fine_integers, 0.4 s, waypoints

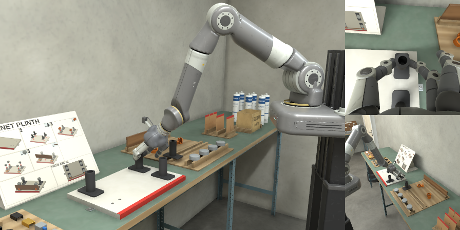R 702 -18 81, 61 -30 -73, -44 -90 1, 27, tips 0 -27 175, 30 95 176, 0 24 177, -30 95 176. Base. Camera 364 1284 535, 15 -97 -20, -99 -15 1
70204,-1758,8093,27041,-6247,10606,2718,0,-2656,17452,3034,9467,17614,0,2392,17667,-3034,9452,17627,0,0,0

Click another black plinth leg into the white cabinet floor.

70204,-1758,5893,27096,-6250,10452,1134,0,588,15985,3034,9454,17618,0,-2509,14879,-3034,9502,17647,79,0,1
